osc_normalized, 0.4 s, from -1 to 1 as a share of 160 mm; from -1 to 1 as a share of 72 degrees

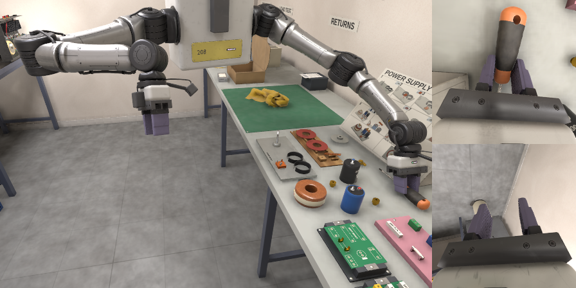R 485 -328 1110, 40 -9 -91, 90 23 37, 46. L 711 380 871, 41 -10 -90, -24 -97 0, 30. Base. Camera 1089 -418 1429, -79 32 -52, 38 93 0

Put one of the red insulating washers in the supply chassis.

[0.000, 0.000, 0.000, 0.000, 0.000, 0.000, 0.02, 0.000, 0.000, 0.000, 0.000, 0.000, 0.000, 0.03, 0.000, 0.000, 0.000]
